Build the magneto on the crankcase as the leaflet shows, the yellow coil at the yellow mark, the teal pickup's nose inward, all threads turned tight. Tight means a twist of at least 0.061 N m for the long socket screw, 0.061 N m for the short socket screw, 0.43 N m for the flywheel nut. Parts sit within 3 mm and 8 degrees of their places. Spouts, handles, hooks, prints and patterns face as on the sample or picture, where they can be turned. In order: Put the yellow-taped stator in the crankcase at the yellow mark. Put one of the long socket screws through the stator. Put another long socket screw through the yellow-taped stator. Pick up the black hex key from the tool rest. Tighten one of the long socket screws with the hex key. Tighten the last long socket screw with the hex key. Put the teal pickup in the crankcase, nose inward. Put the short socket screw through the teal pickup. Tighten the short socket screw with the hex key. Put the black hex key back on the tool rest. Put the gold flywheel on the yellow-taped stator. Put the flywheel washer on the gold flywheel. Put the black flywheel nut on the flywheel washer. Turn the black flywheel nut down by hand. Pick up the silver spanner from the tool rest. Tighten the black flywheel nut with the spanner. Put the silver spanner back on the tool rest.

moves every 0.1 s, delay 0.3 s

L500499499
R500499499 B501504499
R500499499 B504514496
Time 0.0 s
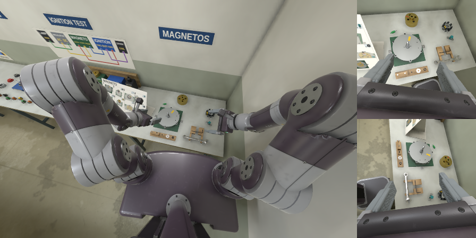C560 R540640327446573542520463591094e558537274 L463651342538574556583500444094e448542292

B508528491
L495501502 B511541487
B514551484
B517558483
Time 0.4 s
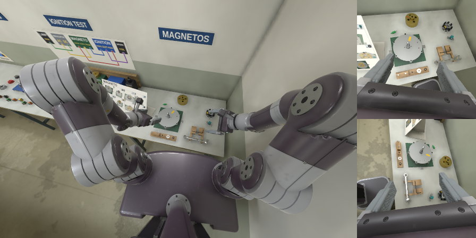C560 R539640327446573542520463591094e555536276 L462650342537574556583501444094e444542293

B518561482
B518560482
B516555482
B514548485
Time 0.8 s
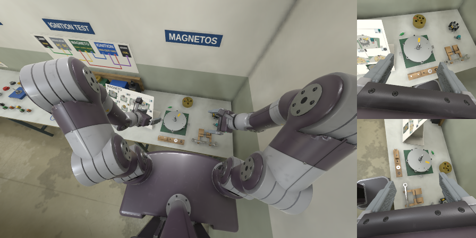C560 R540640327446573542520463591094e559536274 L463651342538574556583500444094e448542292

B510538488
B507525493
hold
hold
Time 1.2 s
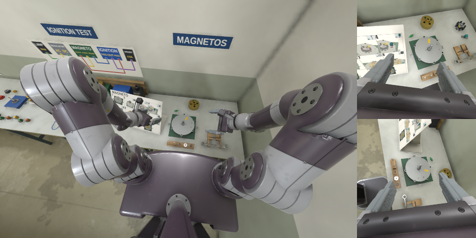C560 R541640327447573542520463591094e560537274 L463651342538574556583500444094e449542291

hold
hold
hold
hold
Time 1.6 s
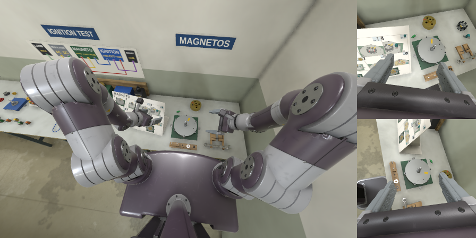C560 R541640327446573542520463591094e558537274 L463651342538574556583500444094e448542292

hold
hold
hold
hold
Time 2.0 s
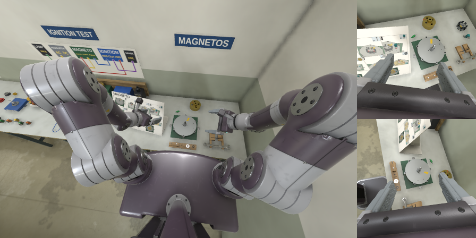C560 R540640327446573542520463591094e559536274 L463651342538574556583500444094e448542292

R500505499e500505500 L500504499e500505500
R499513500e500514500 L499513500e500514500
R499521500e500521500 L500521500e500521501
R500524500e501524501 L500525500e500524502
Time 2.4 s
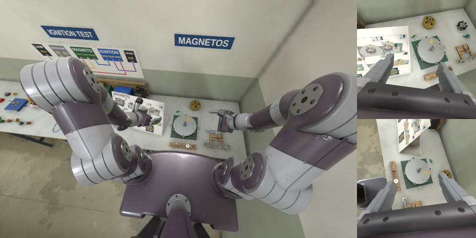C560 R540640327446573542520463591094e558537275 L462651342538574556583500444094e447542292

R501523500e500523501 L500524499e500524500
R501519499e499521497 L500519499e501520497
R500511499e498513497 L500510499e501512497
hold
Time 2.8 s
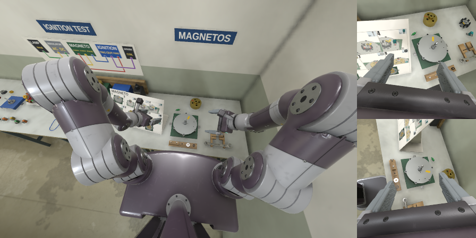C560 R540641327446573542520463591094e559537275 L463652342538574556583500444094e447543293

hold
hold
hold
R506497506500502500500
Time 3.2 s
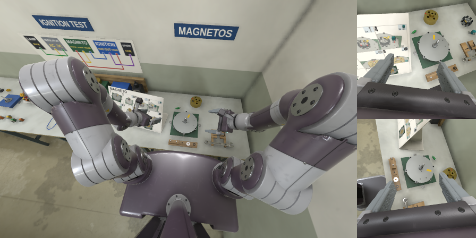C560 R540640327446573542520463591094e558536274 L463651342538574556583500444094e447542292

R513496513498504499500
R524500521493509499500
R534507527488514500500
R541518532484518501500
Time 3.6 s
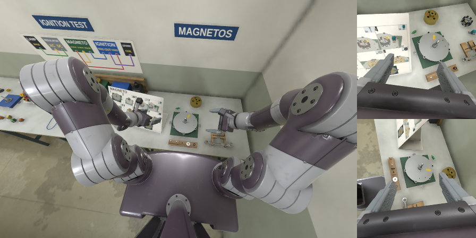C560 R543639330448574542523464591094e559536275 L463651342538574556583500444094e447542292

R544528533481520501500
R544534533481521500500
R543536533483520499500
R541537533485520498500
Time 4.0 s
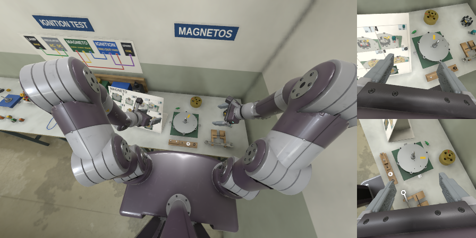C560 R558646342456582536544484589094e567540288 L463651342538574556583500444094e447542292

R541538533486521497500
R540539533488522496500
R540541533490522496500
R538542532491522496500
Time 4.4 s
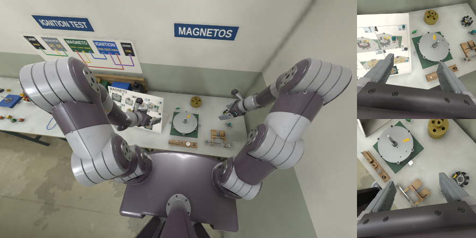C560 R576661356466590527567503574094e577553305 L462651342538574556583500444094e447542292

R538543531492522495500
R536544531494522494500
R534545531496522493500
R530545529498522493500
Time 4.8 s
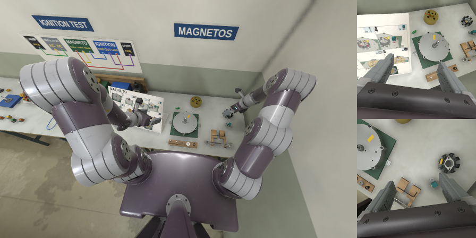C560 R592679369477595522587509549094e584571318 L462651342538574556583500444094e447542291

R525544525499520493500
R517535518500515494500
R510524511501510496500
R504511505501505497500
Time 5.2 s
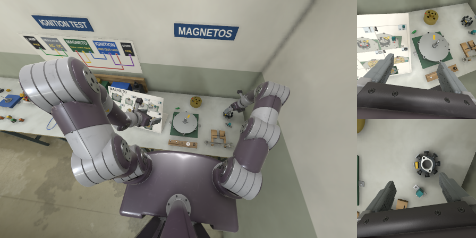C560 R604698381492597521598504521094e587592326 L462651341538574556583500444094e447542291

R501503501
hold
hold
hold
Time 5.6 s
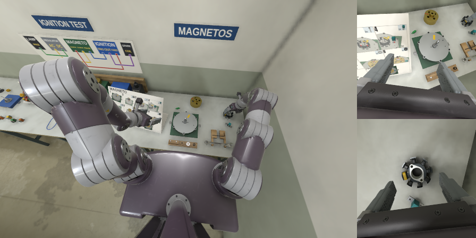C560 R607705385497598522599500512094e586600328 L462651341538574556583500444094e447542291

hold
hold
R499498498
hold
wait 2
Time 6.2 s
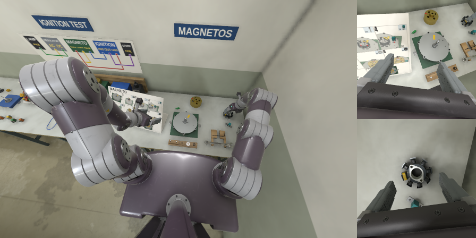C560 R607704385498598522599500512094e586599328 L462651341538574556583500444094e447542291

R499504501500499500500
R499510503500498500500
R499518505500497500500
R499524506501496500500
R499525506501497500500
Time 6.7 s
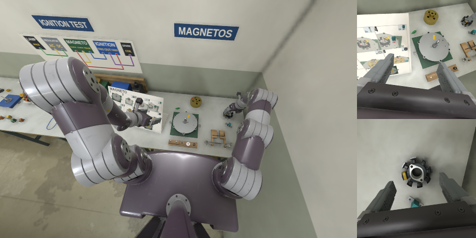C560 R607706385497598522599500513094e586602328 L462651342538574556583500444094e447542291

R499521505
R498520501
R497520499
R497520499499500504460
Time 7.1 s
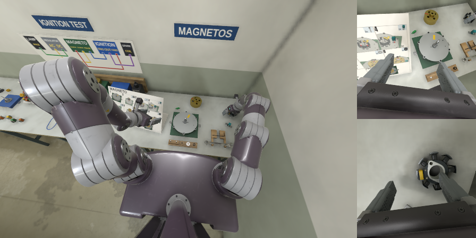C560 R608713389498597523599499517094e586612330 L463651342538574556583500444094e447542292

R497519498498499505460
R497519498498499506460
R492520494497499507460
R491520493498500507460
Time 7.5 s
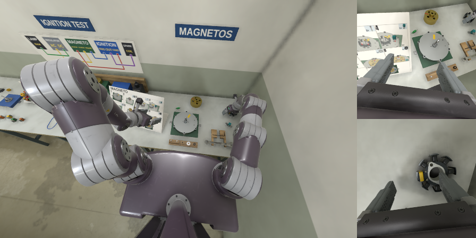C560 R609714391502597524599494516082e587613331 L463651342538573556583500444094e448542294

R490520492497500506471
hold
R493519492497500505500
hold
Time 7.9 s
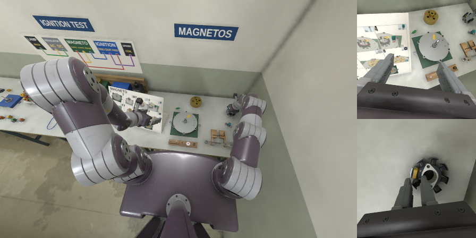C560 R609714392500597525598495517019e587614331 L463651342538573556583500444094e448542293

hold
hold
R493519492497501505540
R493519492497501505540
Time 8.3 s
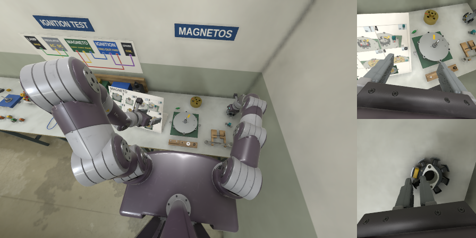C560 R609714391500597525598496518018e586614330 L463651342538573556583500444094e448542293

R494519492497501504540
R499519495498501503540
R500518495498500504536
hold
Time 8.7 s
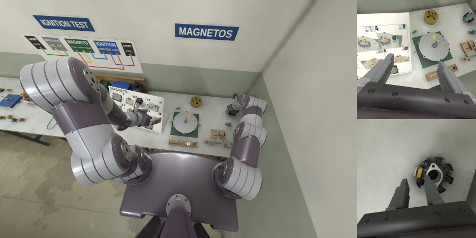C560 R608714391499597524598497517049e587613331 L463651342538573556583500444094e448542293

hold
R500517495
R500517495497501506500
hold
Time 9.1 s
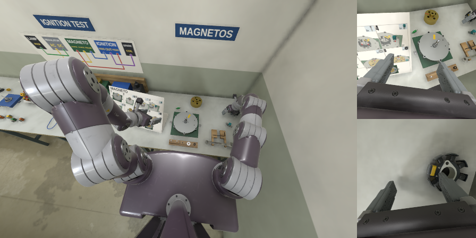C560 R608714391501597525598494517093e587613331 L463651342538573556583500444094e449542293

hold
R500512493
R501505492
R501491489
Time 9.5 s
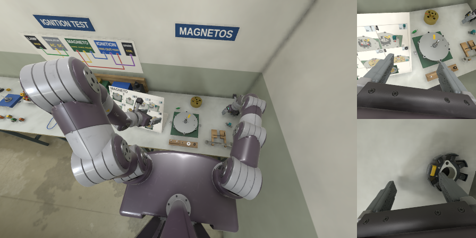C560 R608714391501597524598495517093e587613331 L463651342538573556583500444094e449542293

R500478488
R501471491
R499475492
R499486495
